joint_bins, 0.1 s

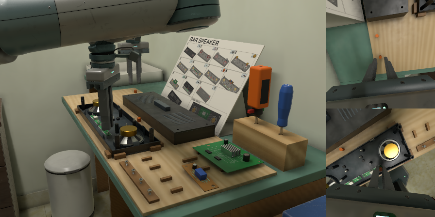R joints 100 32 -104 133 -90 79 145, 428 -113 856, 0 -1 -100, -72 -70 0, 12. L joints 91 34 -91 67 91 -89 -65, 748 296 868, 0 0 -100, -99 14 0, 27. Torso joints 610. Base. Camera 97 -878 1167, 54 78 -31, 82 -57 -1

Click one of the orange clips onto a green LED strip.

126 128 127 128 126 128 129 0 128 128 128 128 128 128 128 53 128 128 128 128
